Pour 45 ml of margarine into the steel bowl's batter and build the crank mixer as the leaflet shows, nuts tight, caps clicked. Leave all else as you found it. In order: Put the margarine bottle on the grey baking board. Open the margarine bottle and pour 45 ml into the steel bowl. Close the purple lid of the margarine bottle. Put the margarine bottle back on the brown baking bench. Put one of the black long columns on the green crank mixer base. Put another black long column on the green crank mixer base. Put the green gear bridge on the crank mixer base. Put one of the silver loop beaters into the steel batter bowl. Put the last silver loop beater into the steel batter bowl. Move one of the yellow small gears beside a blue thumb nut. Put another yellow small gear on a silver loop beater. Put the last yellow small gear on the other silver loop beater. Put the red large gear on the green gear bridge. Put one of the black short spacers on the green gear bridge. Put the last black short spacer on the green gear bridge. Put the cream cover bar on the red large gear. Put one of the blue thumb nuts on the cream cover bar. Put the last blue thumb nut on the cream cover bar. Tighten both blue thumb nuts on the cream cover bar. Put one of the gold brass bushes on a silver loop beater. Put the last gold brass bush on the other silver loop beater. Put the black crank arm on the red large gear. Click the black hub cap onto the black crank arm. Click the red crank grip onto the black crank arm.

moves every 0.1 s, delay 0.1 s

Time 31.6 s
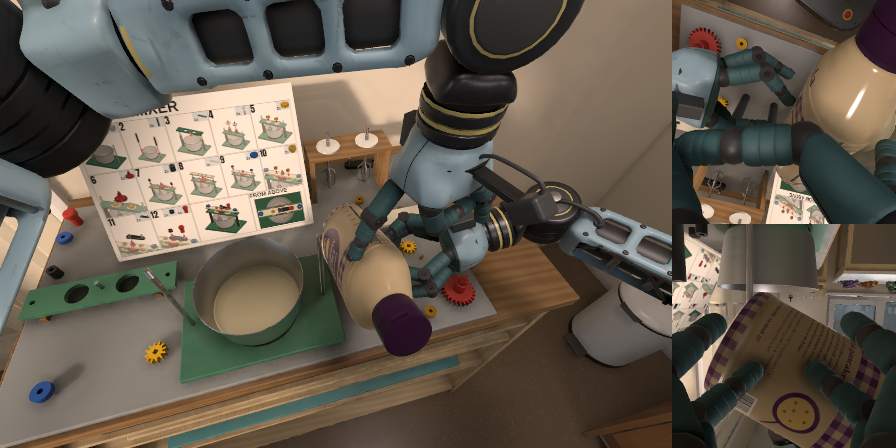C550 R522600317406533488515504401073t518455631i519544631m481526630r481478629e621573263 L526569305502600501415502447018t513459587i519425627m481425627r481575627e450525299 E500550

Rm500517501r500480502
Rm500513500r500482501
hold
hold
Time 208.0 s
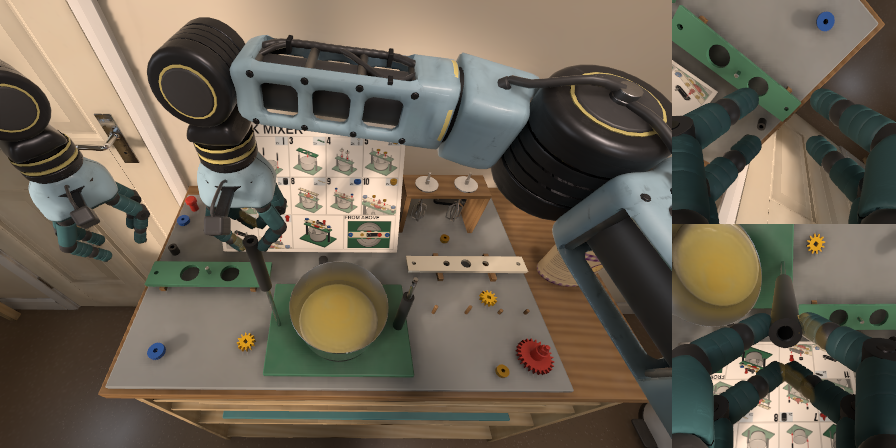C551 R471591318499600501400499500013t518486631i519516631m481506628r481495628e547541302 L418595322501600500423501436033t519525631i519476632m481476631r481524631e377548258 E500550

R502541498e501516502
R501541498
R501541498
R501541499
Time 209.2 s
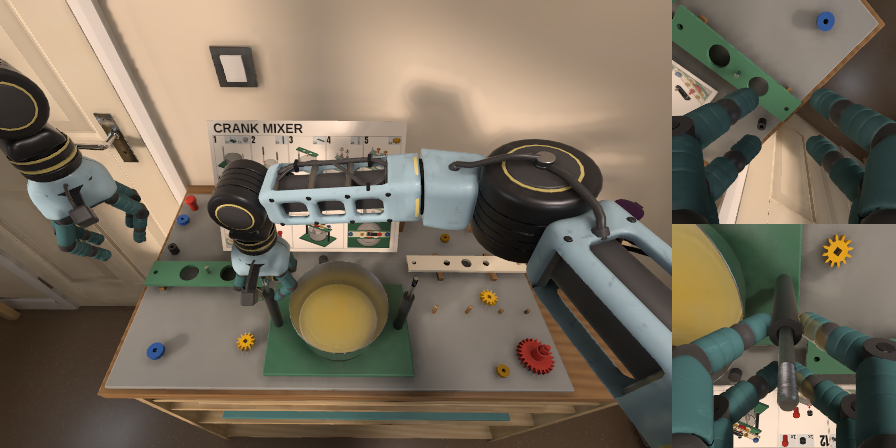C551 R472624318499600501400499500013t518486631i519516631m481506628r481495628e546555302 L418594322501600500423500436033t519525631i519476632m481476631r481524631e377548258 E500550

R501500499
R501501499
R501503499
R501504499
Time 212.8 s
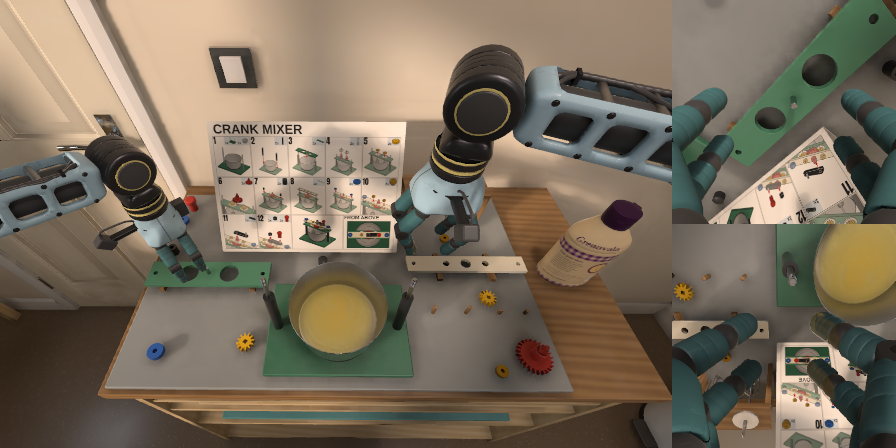C551 R538593321499600501400499499033t518475631i519525631m481525631r481476631e608544283 L426629336500600500440501580073t519545631i519455631m481455631r481545631e385556274 E500550

R555500501 L504515506501522500500
R554501501 L504515506501522500500
R554501501 L504515506501522500500
R554502501 L504515506501522500500
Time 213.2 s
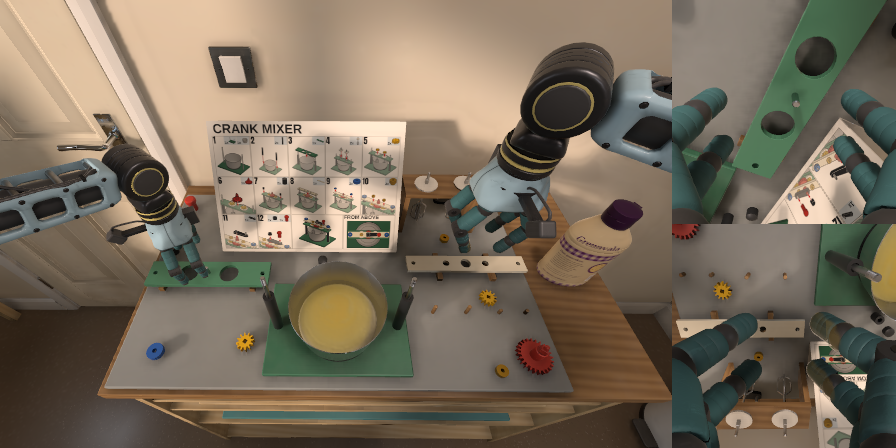C551 R557593322498600501400498499033t518475631i519525631m481525631r481476631e617546270 L427634339500600500464501593073t519545631i519455631m481455631r481545631e387557277 E500550

R552503501499500499500 L504516505500522500500
R549504501 L503515505500521500500
R541504501 L503512505501518500500
R531503500 L502509503501514500500
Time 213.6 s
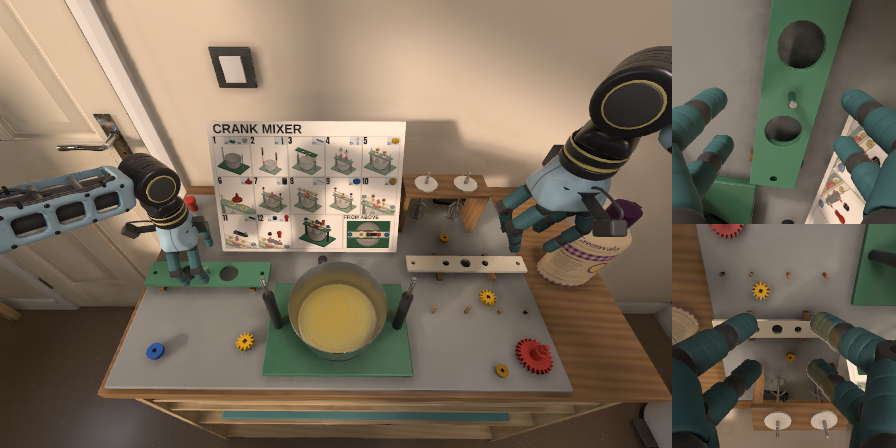C551 R576594323498600500400498499033t518475631i519525631m481525631r481476631e622549261 L428640341500600499490501600073t519545631i519455631m481455631r481545631e390560280 E500550

R518501499 L501505501501509500500
L500502500
L500501499500501500500
L500500499
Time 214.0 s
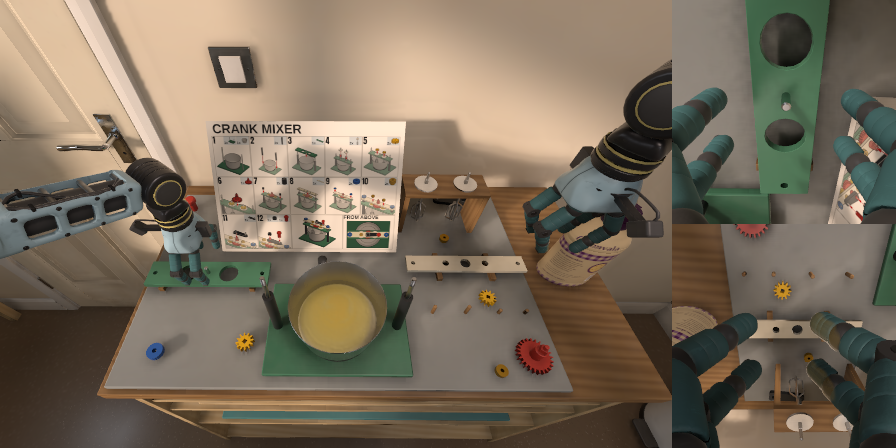C551 R582594323499600500400499499033t518475631i519525631m481525631r481476631e623549258 L429642342500600500501500600073t519545631i519455631m481455631r481545631e390561281 E500550

hold
hold
hold
L499499499
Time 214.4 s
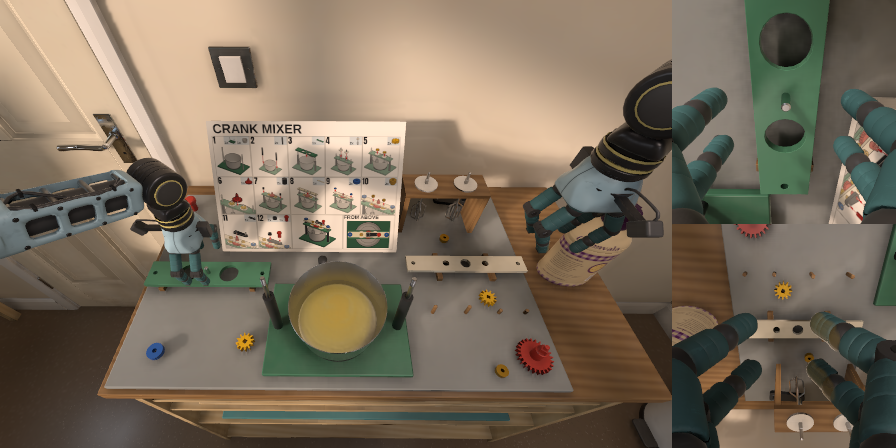C551 R582594323499600500400499499033t518475631i519525631m481525631r481476631e623549259 L429642342500600500501500600073t519545631i519455631m481455631r481545631e390561281 E500550

R499500499
hold
hold
hold
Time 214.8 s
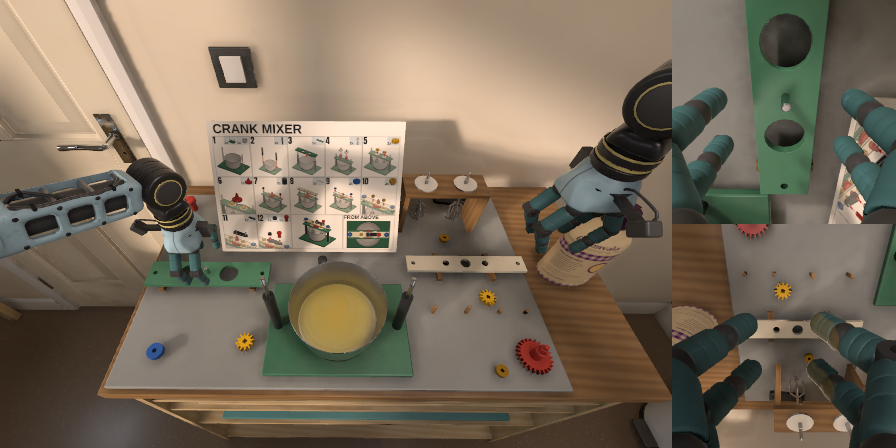C551 R582595323499600500400499499033t518475631i519525631m481525631r481476631e623549259 L429642342500600500501500600073t519545631i519455631m481455631r481545631e390561281 E500550

L499509499
L499518499
L499524499
L500525500e508507506
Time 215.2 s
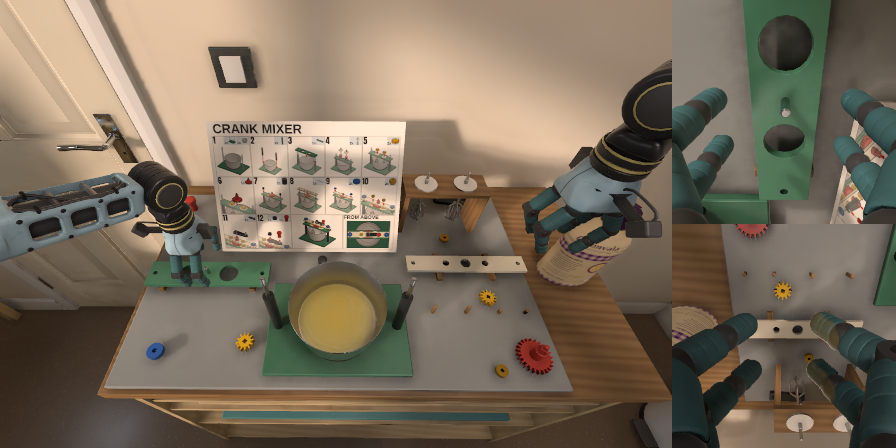C551 R582595323499600500400499499033t518475631i519525631m481525631r481476631e623549259 L428647342500600499501501600073t519545631i519455631m481455631r481545631e391563282 E500550

L500523499
L500518499501500501500
L500511498
hold
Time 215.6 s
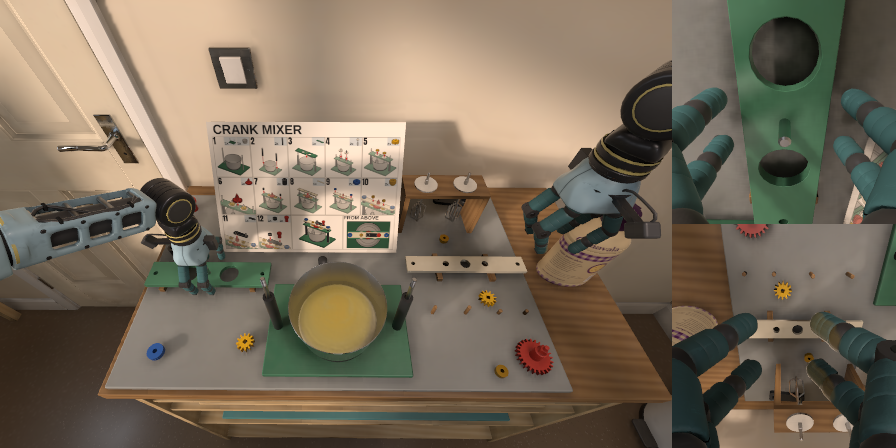C551 R582595323499600500400499499033t518475631i519525631m481525631r481476631e623549259 L429654342500600500501500600073t519545631i519455631m481455631r481545631e394565283 E500550

hold
hold
Lt500494500i500506500m500506500r500493500
Lt500488500i500512500m500512500r500487500
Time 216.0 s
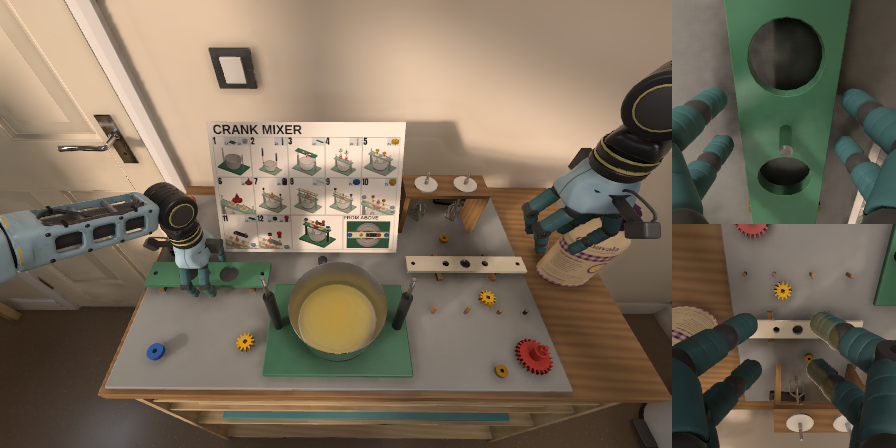C551 R582595323499600500400499499033t518475631i519525631m481525631r481476631e623549259 L429655342499600500501500600071t519543631i519456631m481456631r481544631e394565283 E500550

Lm500512500
Lt500495499i500508499r500491499
Lt500489498i500519497m500519497r500482497
Lt500481496i500531492m500531492r500470492
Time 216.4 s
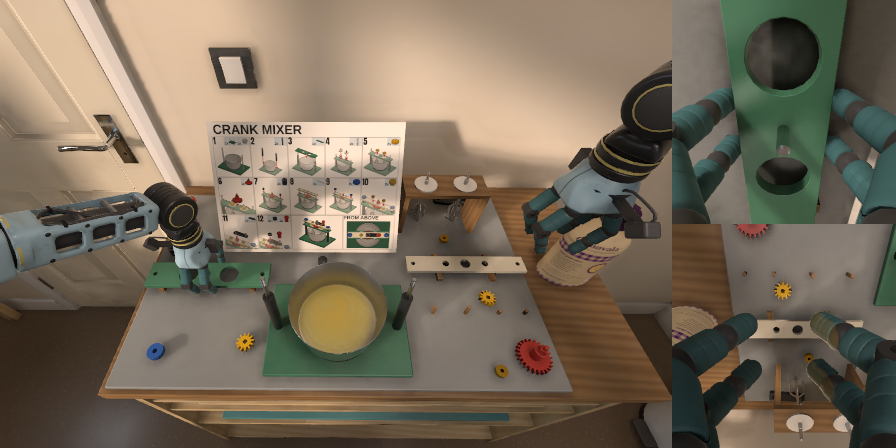C551 R582595323499600500400499499033t518475631i519525631m481525631r481476631e623549259 L429655342499600500501500600056t519536631i519463631m481463631r481536631e393565283 E500550

L500497499t500480496i500533491m500533491r500468491
L501486499i500532491m500531491
L504472498m500531491
L511458496i500531491
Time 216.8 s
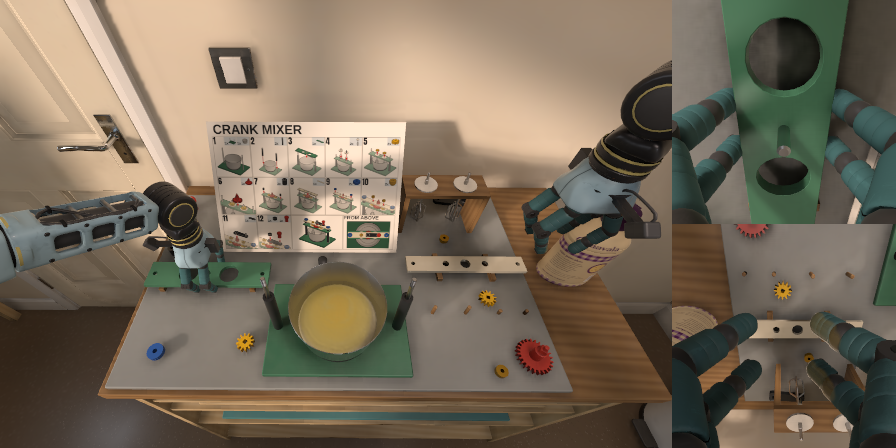C551 R582595323499600500400499499033t518475631i519525631m481525631r481476631e623549259 L429652342499600500501500600054t519535631i519465631m481465631r481535631e392564282 E500550

L518449493
L523445491
L524444491
L524444491e500479502
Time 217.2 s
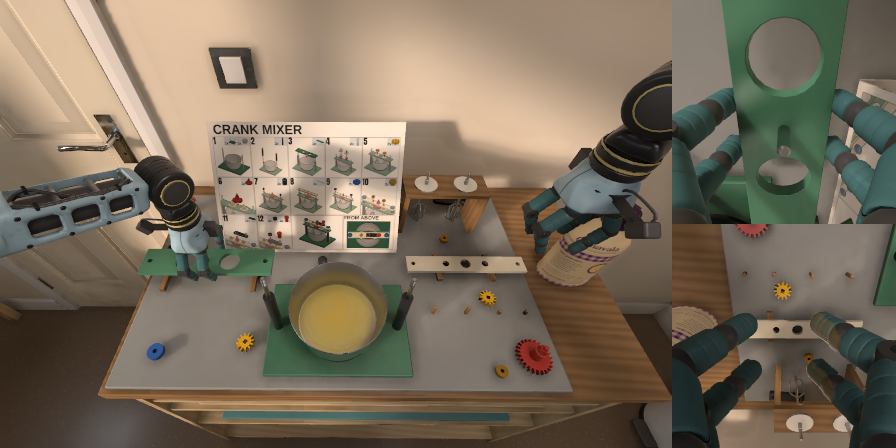C551 R582595323499600500400499499033t518475631i519525631m481525631r481476631e623549259 L435635340499600501501499600054t519535631i519465631m481465631r481535631e390558281 E500550

L524444491e502480504
L525444491e505478505
L526445491
L531449489
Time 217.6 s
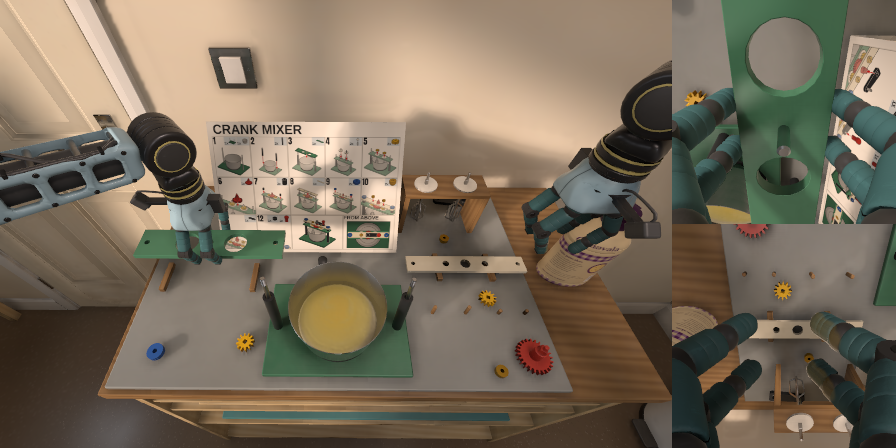C551 R582595323499600500400499499033t518475631i519525631m481525631r481476631e623550259 L445613337499600501500499600054t519535631i519465631m481465631r481535631e391550282 E500550

L537457486
L546472484
L553486482
L556495480500500499500e529495522
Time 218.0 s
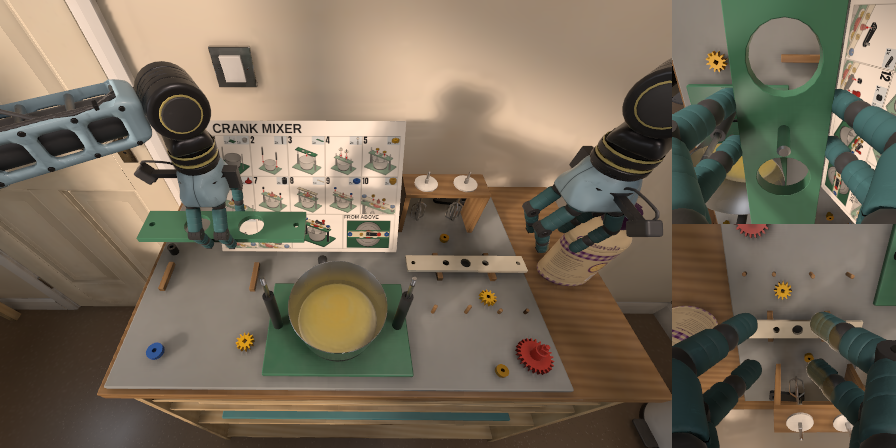C551 R582594323499600500400499499033t518475631i519525631m481525631r481476631e623549259 L460601332499600500500500600054t519535631i519465631m481465631r481535631e398545288 E500550

L557498480e533494522
L557500480e537495522
R499499498 L557501480e539499521
L556502480e541500519
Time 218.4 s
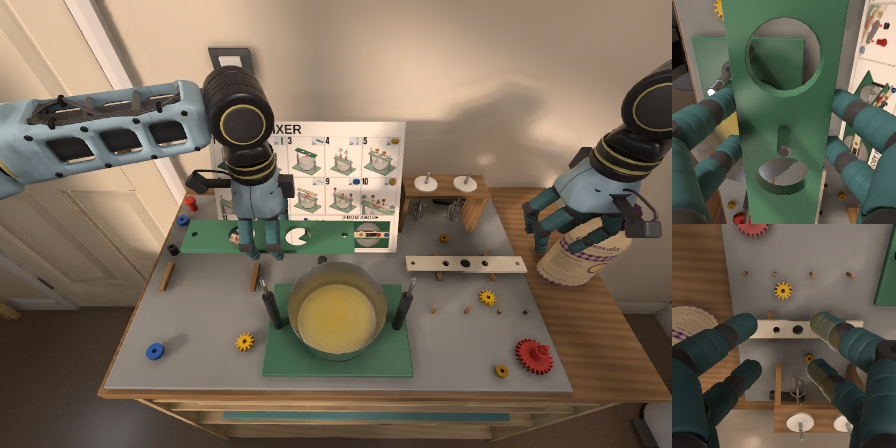C551 R582595323499600500400499499033t518475631i519525631m481525631r481476631e623549259 L478601326499600501500499600054t519535631i519465631m481465631r481535631e410544296 E500550

L553503481e541499516
L545503484
L534502487
L520501492
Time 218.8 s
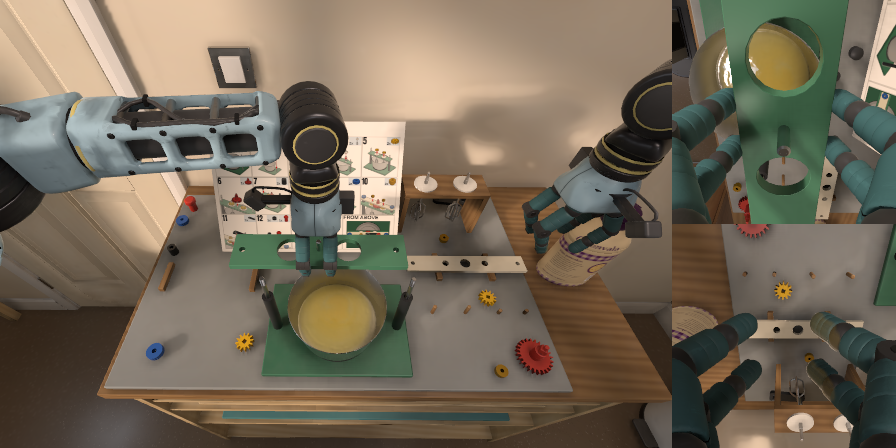C551 R582595323499600500400499499033t518475631i519525631m481525631r481476631e623549259 L498602320499600500500500600054t519535631i519465631m481465631r481535631e424544301 E500550

hold
L500499498
hold
hold
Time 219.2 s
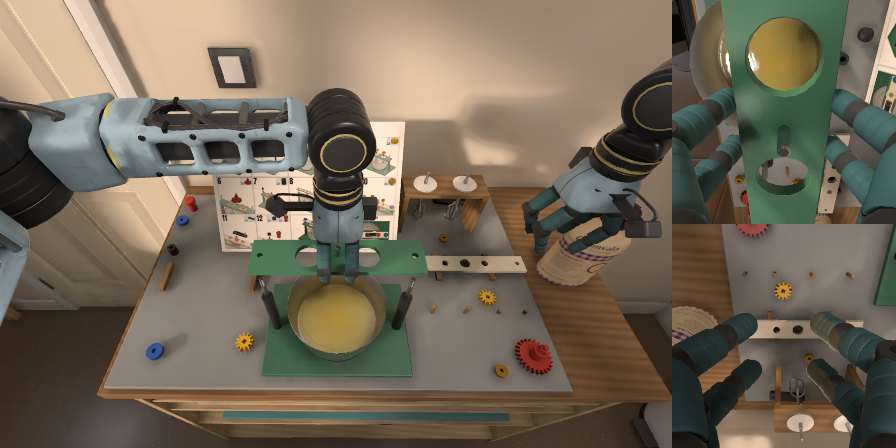C551 R581595323499600500400499499033t518475631i519525631m481525631r481476631e623549259 L500603319500600500500500600054t519535631i519465631m481465631r481535631e425544301 E500550

hold
hold
hold
hold
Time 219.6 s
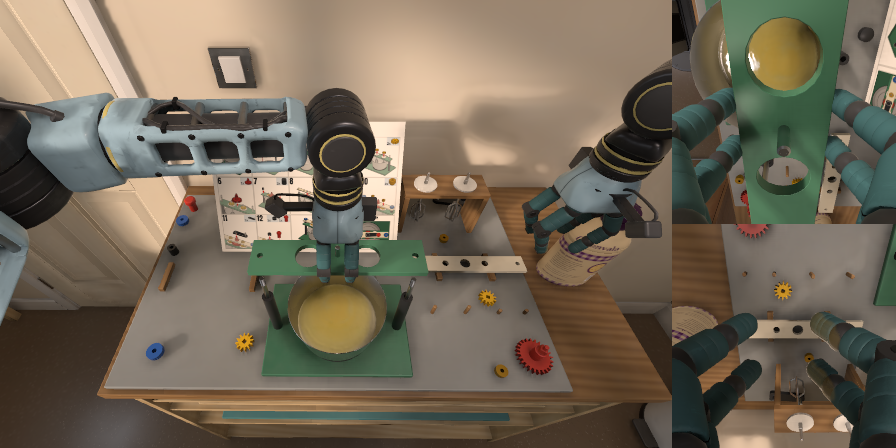C551 R582595323499600500400499499033t518475631i519525631m481525631r481476631e623549259 L500603319500600500500500600054t519535631i519465631m481465631r481535631e425544301 E500550

hold
L498504489
L498509480
L498512480
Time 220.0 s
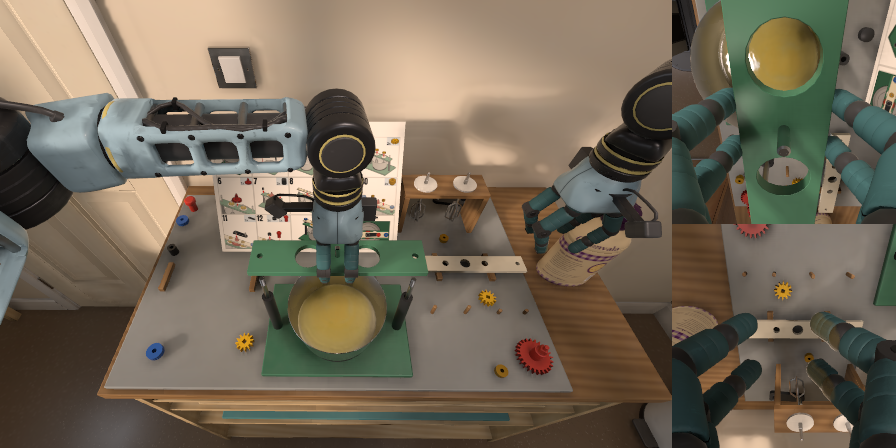C551 R581595323499600500400499499033t518475631i519525631m481525631r481476631e623549259 L500604316500600501501499600054t519535631i519465631m481465631r481535631e425544301 E500550

L499511488
L499510495
L499508498
L499505499
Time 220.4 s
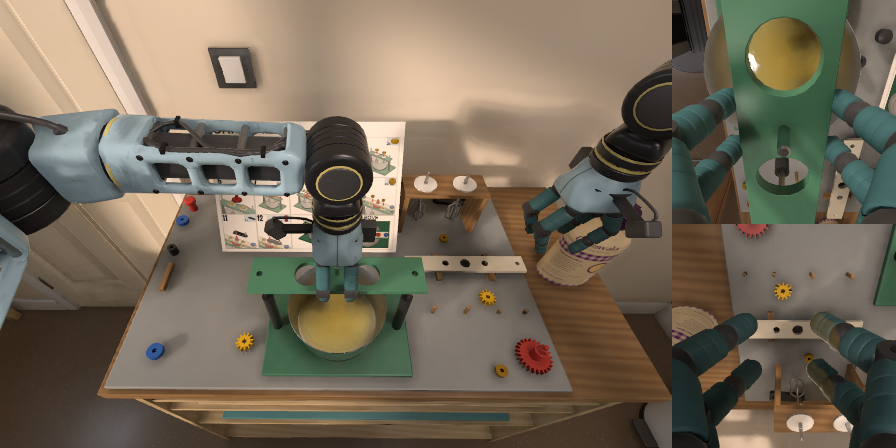C551 R582595323499600500400499499033t518475631i519525631m481525631r481476631e623549259 L500608314500600501500499600054t519535631i519465631m481465631r481535631e425546302 E500550

hold
hold
hold
L499511498
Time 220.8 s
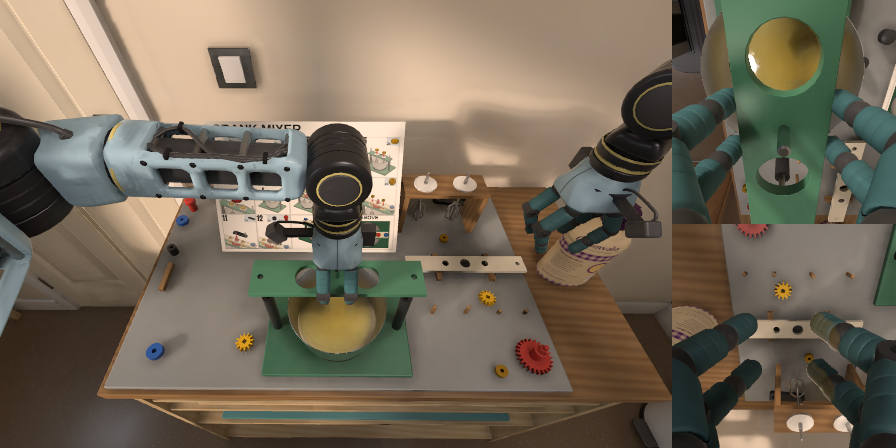C551 R581595323499600500400499499033t518475631i519525631m481525631r481476631e623549259 L500609314500600500501500600054t519535631i519465631m481465631r481535631e425547301 E500550

L499523498
L499530498
L499528498
L499518499e502507501
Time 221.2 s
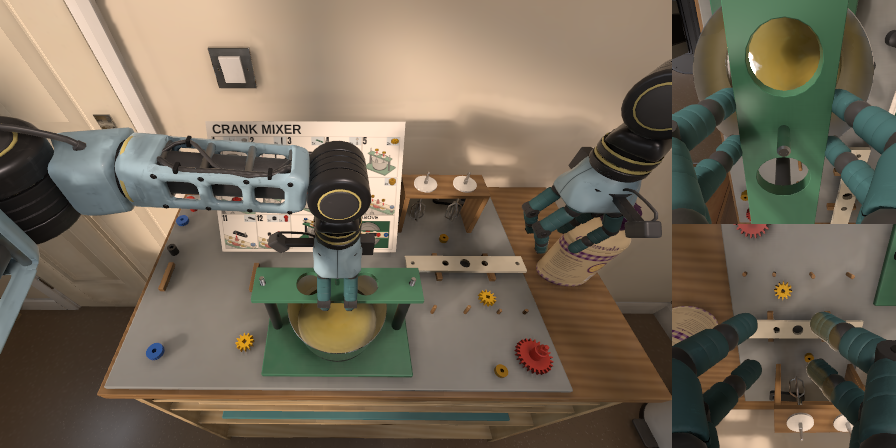C551 R581595323499600500400499499033t518475631i519525631m481525631r481476631e623549259 L500617313500600500501500600054t519535631i519465631m481465631r481535631e425551302 E500550

Le502501500
hold
hold
hold
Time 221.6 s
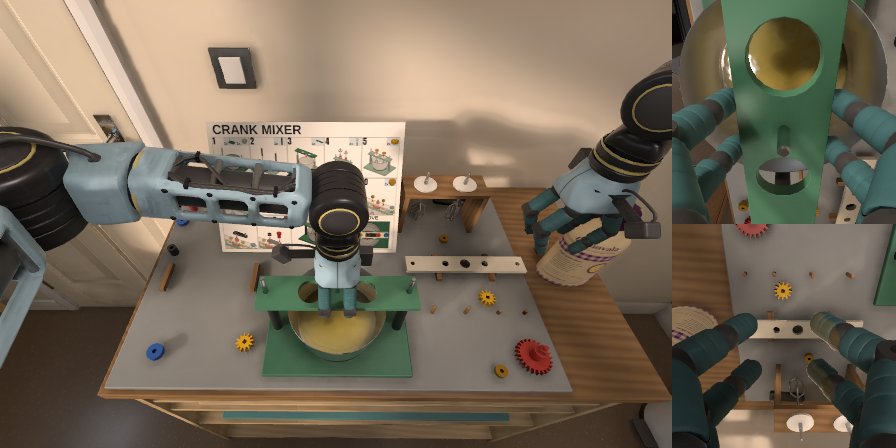C551 R582595323499600500400499499033t518475631i519525631m481525631r481476631e623549259 L500621313500600500500500600054t519535631i519465631m481465631r481535631e425552302 E500550

hold
L498501498
L498503498
L499504499
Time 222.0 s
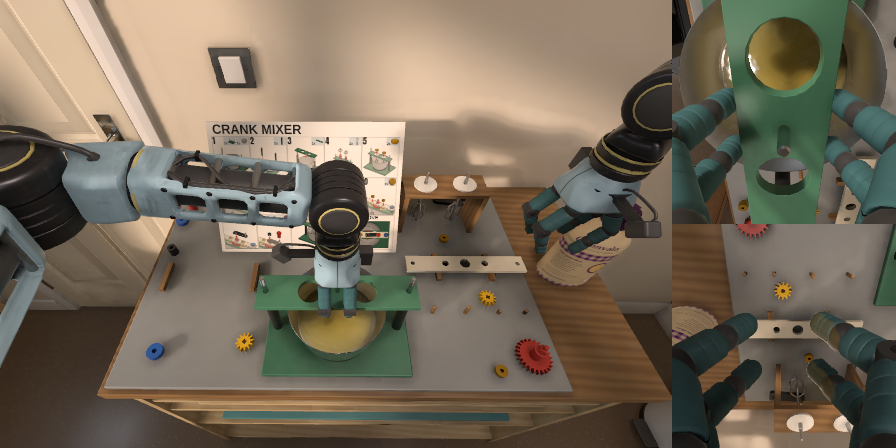C551 R581595323499600500400499499033t518475631i519525631m481525631r481476631e623549259 L500621313500600500500500600054t519535631i519465631m481465631r481535631e425552302 E500550

L499504499
L499504499
L499503499
L499502499
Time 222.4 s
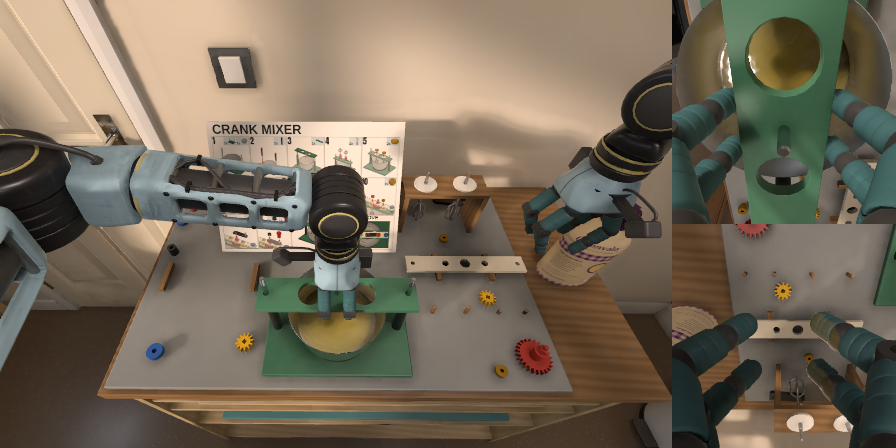C551 R581595323499600500400499499033t518475631i519525631m481525631r481476631e623549259 L500623313500600500500500600054t519535631i519465631m481465631r481535631e425553302 E500550

hold
hold
Lt500490499i500516497m500516497r500483497
Lt500499500i500499500m500499500r500499500
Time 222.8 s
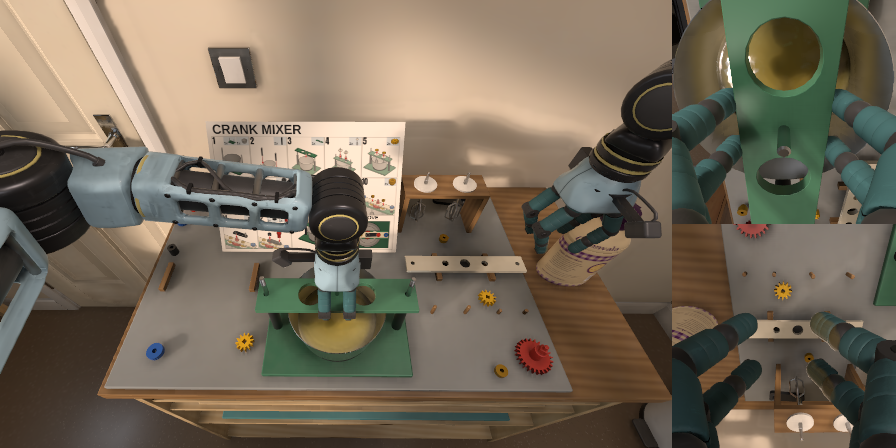C551 R581595323499600500400499499033t518475631i519525631m481525631r481476631e623549259 L500623313500600500500500600054t519535631i519465631m481465631r481535631e426553302 E500550

Lt500502500i500498500m500498500r500502500
Lt500504500i500496500m500496500r500504500
Lt500509500i500492500m500492500r500509500
Lt500508500
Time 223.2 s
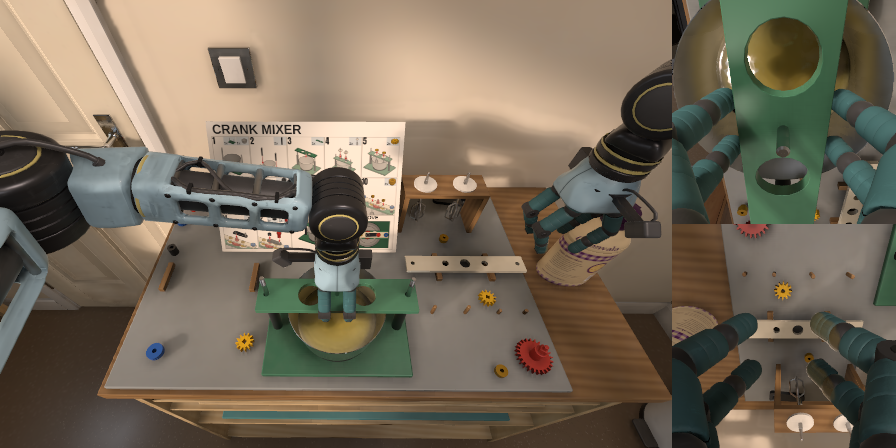C551 R581595323499600500400499499033t518475631i519525631m481525631r481476631e623549259 L500623313500600500501500600061t519538631i519461631m481461631r481538631e426553302 E500550

Lt500505500i500495500m500495500
Lr500502500
hold
hold
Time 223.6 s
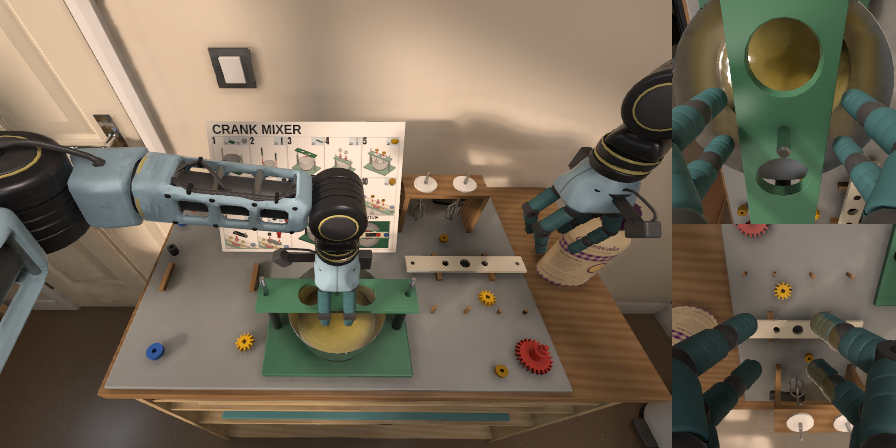C551 R581595323499600500400499499033t518475631i519525631m481525631r481476631e623549259 L500623313500600500500500600073t519545631i519455631m481455631r481544631e426553302 E500550

L499493499
L499483499
L499470499
L499460499
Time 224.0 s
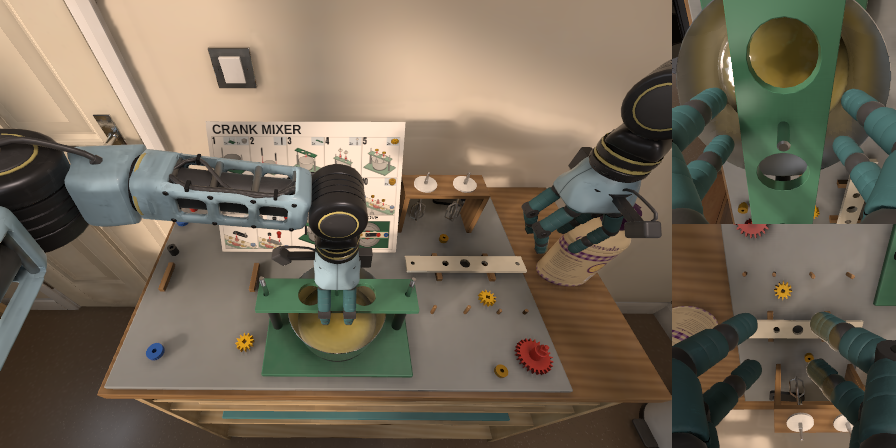C551 R581595323499600500400499499033t518475631i519525631m481525631r481476631e623549259 L500620313500600501500499600073t519545631i519455631m481455631r481544631e425551302 E500550

L499454498
L499453499e500478498
L499457499e501480498
L499465499e501483498
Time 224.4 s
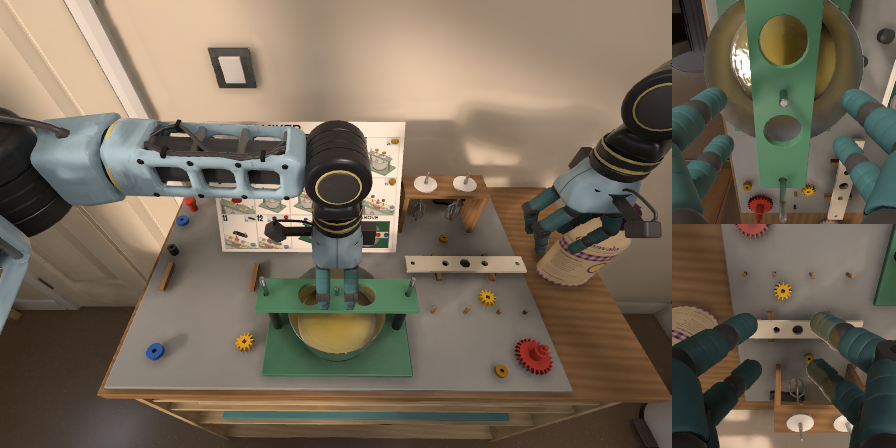C551 R581595323499600500400499499033t518475631i519525631m481525631r481476631e623549259 L500602313500600501500499600073t519545631i519455631m481455631r481544631e424543301 E500550

L499477498
L499488499
hold
hold
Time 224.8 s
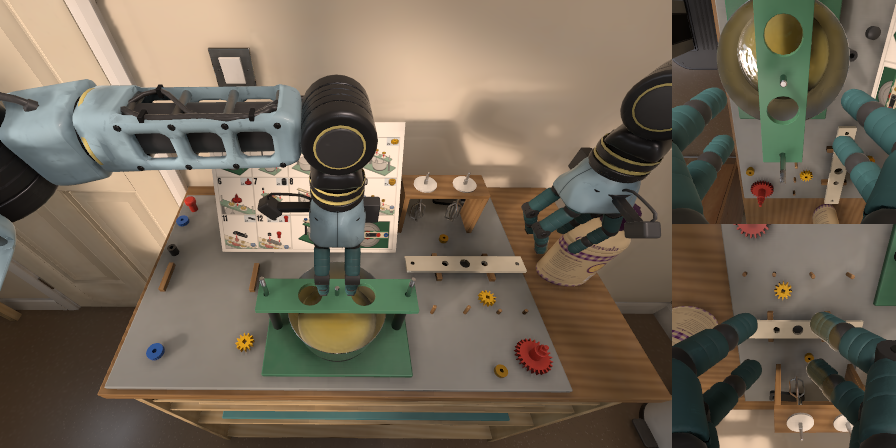C551 R581595323499600500400499499033t518475631i519525631m481525631r481476631e623549259 L500596313500600501501499600073t519545631i519455631m481455631r481544631e424541301 E500550

hold
B500500504
B498500515
B496500531
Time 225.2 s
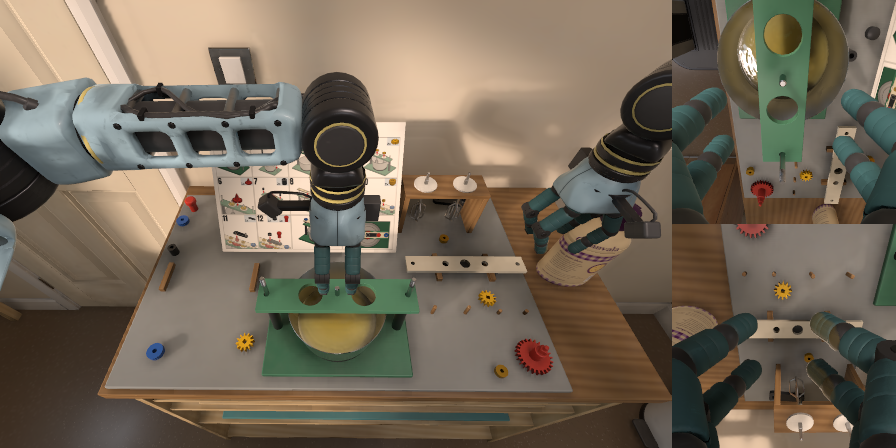C551 R580595324499600500400499497033t518475631i519525631m481525631r481476631e622549261 L499596313500600500499500600073t519545631i519455631m481455631r481544631e423541299 E500550

B495500546
L497499498 B494500557
B493500565
B493500569
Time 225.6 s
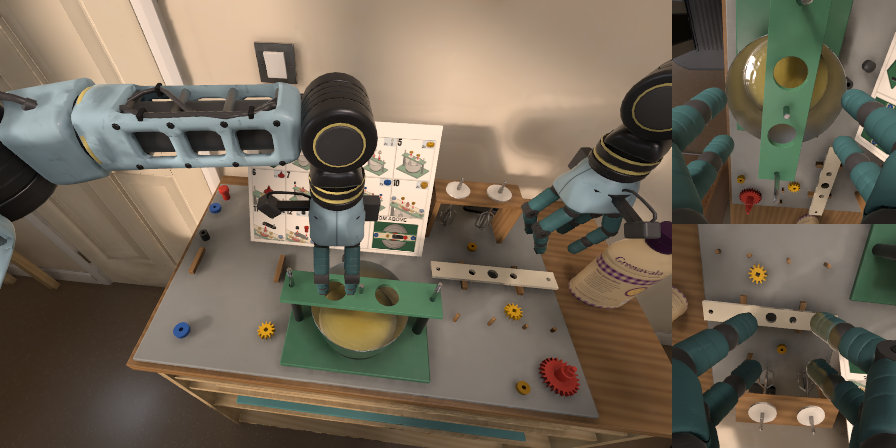C550 R577591329499600500400499495033t518475631i519525631m481525631r481476631e619545270 L496592317500600500497500600073t519545631i519455631m481455631r481544631e418537299 E500550

B493500569
B493500564
B494500556
B495500544
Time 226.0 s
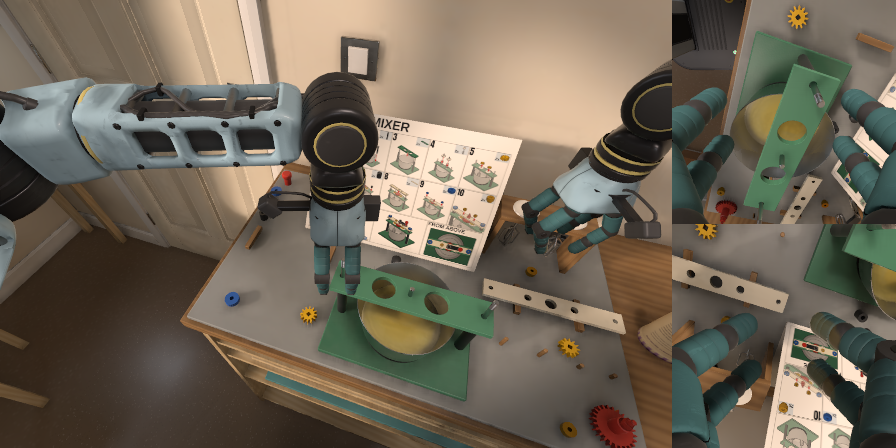C550 R576597329499600500400499492033t518475631i519525631m481525631r481476631e622551268 L496598314500600500494500600073t519545631i519455631m481455631r481544631e421543297 E500550

B497500530
B499500514
hold
hold
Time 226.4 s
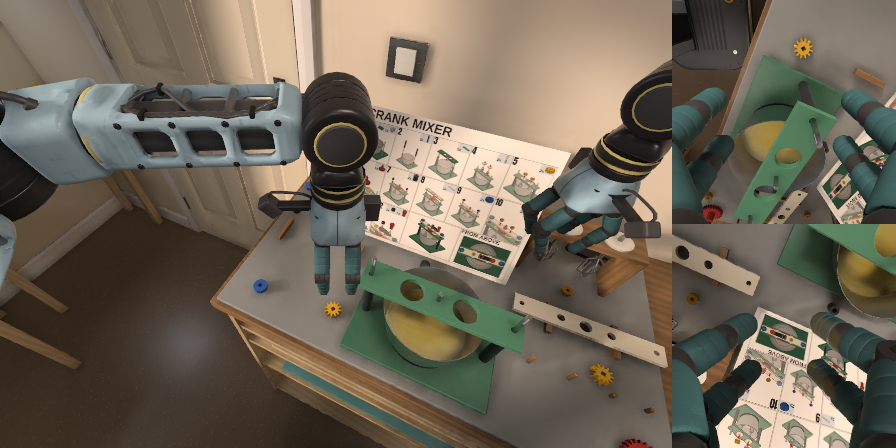C550 R583595327499600500400499499033t518475631i519525631m481525631r481476631e624549263 L502596318500600500501500600073t519545631i519455631m481455631r481544631e426541306 E500550

hold
hold
hold
hold
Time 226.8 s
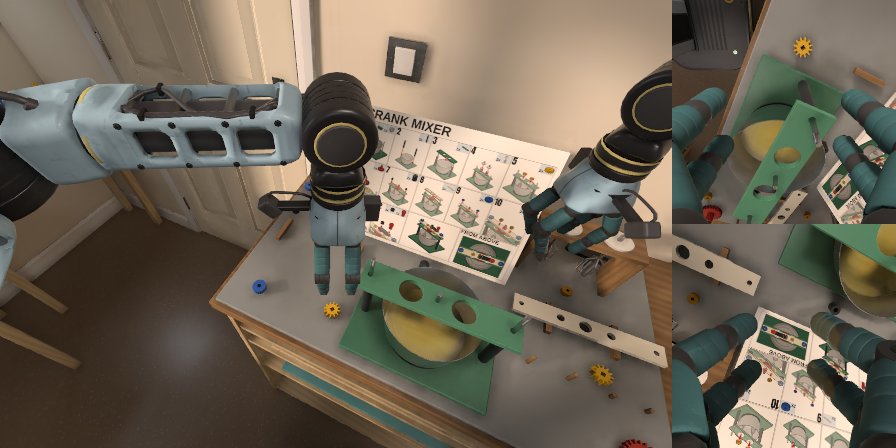C550 R583595326499600500400499500033t518475631i519525631m481525631r481476631e624549262 L501596317500600500501500600073t519545631i519455631m481455631r481544631e426541305 E500550

hold
hold
R506502505500502500500t500501500i500498500m500498500r500502500 L484499500500498500500
R513504511500505500500t500506499i500490498m500491498r500509498 L467499502500496500500
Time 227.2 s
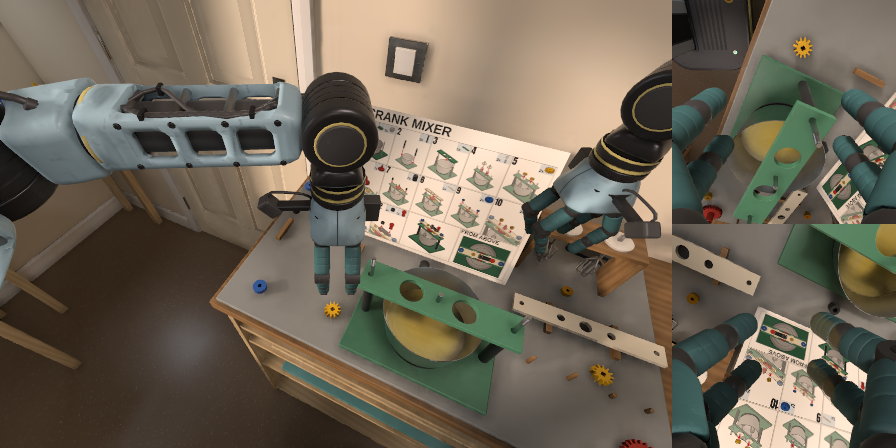C550 R583595327499600500400499500033t518475631i519525631m481524631r481476631e624549262 L502596318500600500501500600073t519545631i519455631m481455631r481544631e425541305 E500550

R520507518500507500500t500502499i500495499m500496499r500504499 L450499503500494500500
R524508522500509499500t500508498i500488496m500488497r500512497 L441499504500493500500
R528510525501510499500t500499501i500502501m500502501r500498501 L436499505500493500500e450502474
R530511526501511499500 L435499505500492500500e450502469
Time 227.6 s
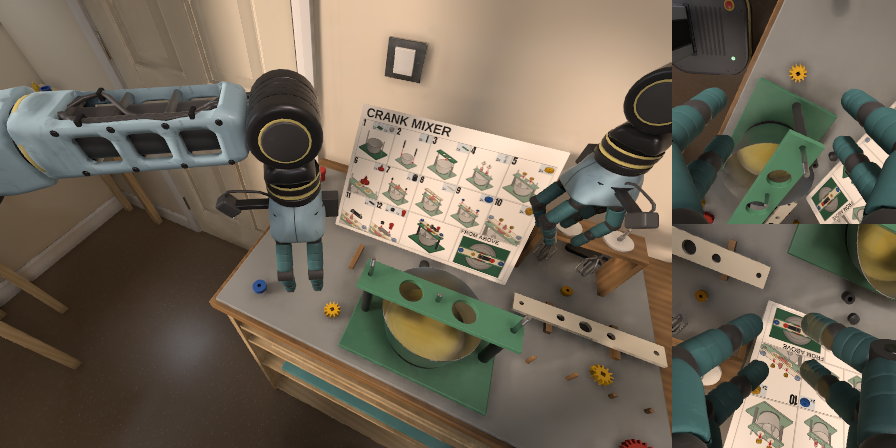C550 R592598335499600499401499510018t518482630i519516629m481516629r481484629e623550265 L481596320501600501493499600073t519545631i519455631m481455631r481544631e407542298 E500550

R531511527501511499500i500506502 L435499505499492501500e453503466
R532511527501511499500 L435499504499492501500
R532511527501511499500 L435499505499492501500
R531511527501511499500 L434499505500492501500
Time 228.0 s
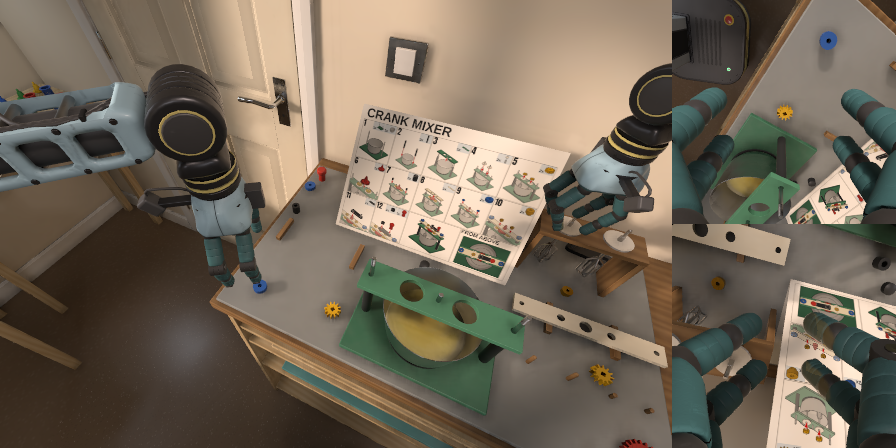C550 R602602344499600499402499522026t518478631i519521631m481521631r481479631e621551270 L462595322501600500484500599073t519545631i519455631m481455631r481544631e391544285 E500550

R531511527501511499500 L434499505500492501500
R531511527501511499500 L434499505500492501500
R530511525501510499500 L436499505500492501500
R527509523501509499500 L438499505500493501500
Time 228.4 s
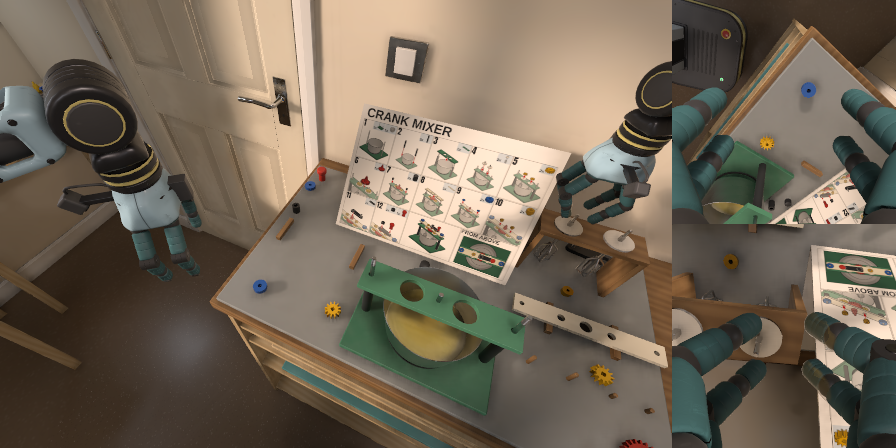C550 R614606353499600499406499535027t518478631i519521631m481521631r481479631e616552278 L438595324501600500474500597073t519545631i519455631m481455631r481544631e381547270 E500550

R522508519501507499500 L447499504500494501500
R517506514501506499500 L458499503500495501500
R510503508 L475500501
hold
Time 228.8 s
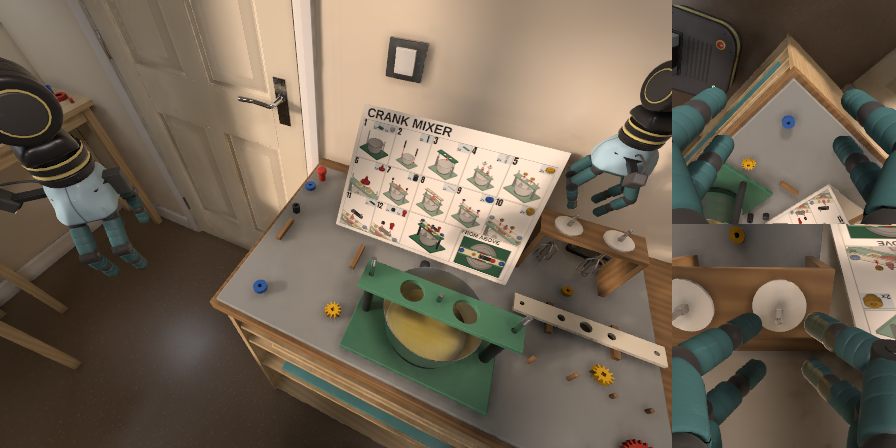C550 R622609360499600500410500543027t518478631i519521631m481521631r481479631e611553284 L420595326500600500467500594073t519545631i519455631m481455631r481544631e377549262 E500550

hold
hold
L500499499
hold
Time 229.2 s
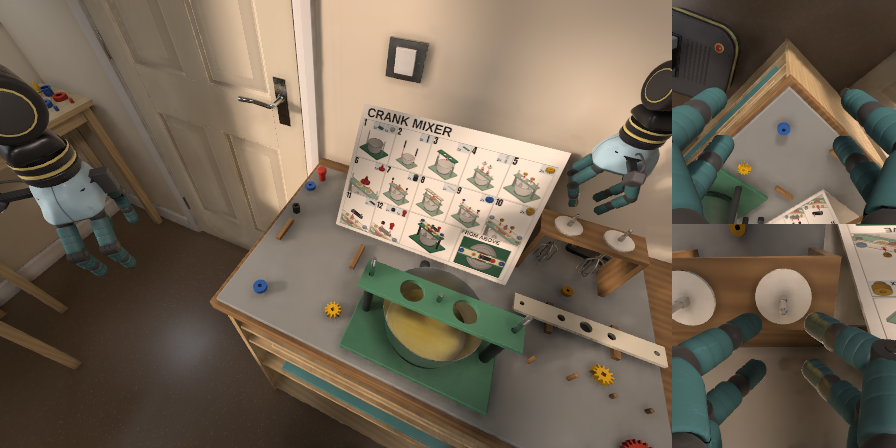C550 R622609361500600500410500543027t518478631i519521631m481521631r481479631e611553284 L419595326500600500467500594073t519545631i519455631m481455631r481544631e377549262 E500550

hold
R500508499
R500518499
R500524499
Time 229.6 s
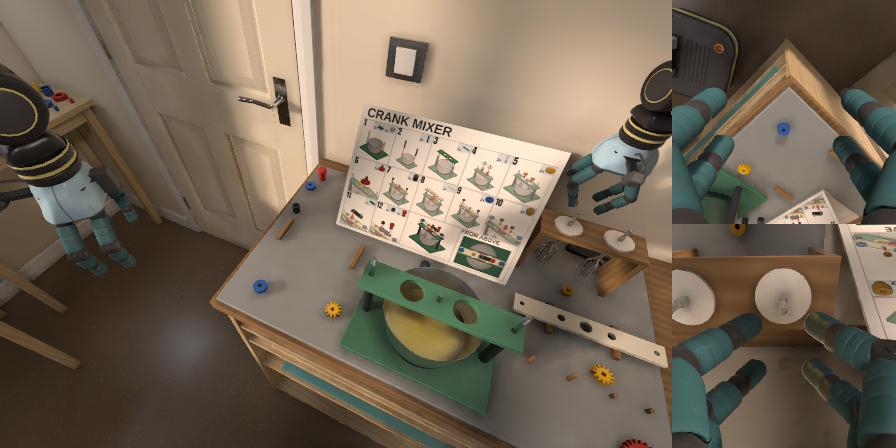C550 R622611361500600500410500544027t518478631i519521631m481521631r481479631e611554285 L419595326500600500467500594073t519545631i519455631m481455631r481544631e377549262 E500550

R500525499
R500522499e496505504
R499518499
R499511498
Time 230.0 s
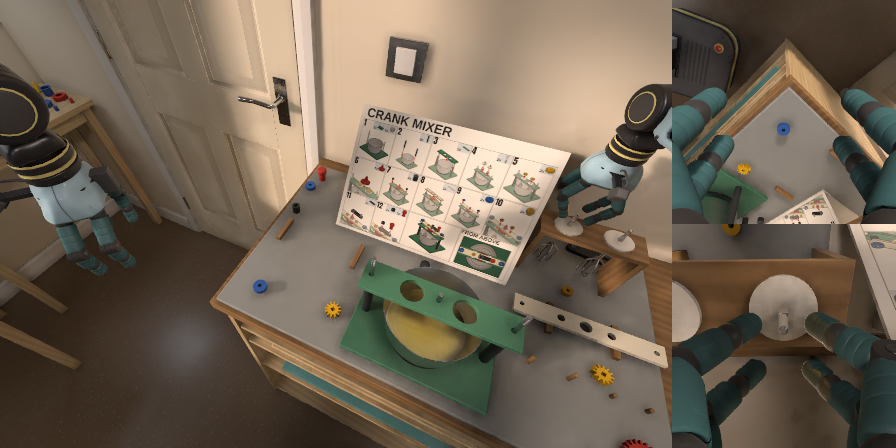C550 R622620361500600500410500544027t518478631i519521631m481521631r481479631e610556285 L419595326500600500467500594073t519545631i519455631m481455631r481544631e377549262 E500550

hold
hold
hold
hold
